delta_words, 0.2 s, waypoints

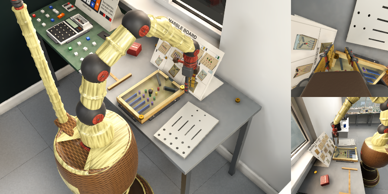R 159 1404 1224, 0 100 0, -47 0 -89, 41. Camera 1499, -4 77 64, 100 5 0

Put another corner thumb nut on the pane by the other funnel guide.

R right 45 near 39 ccw 14
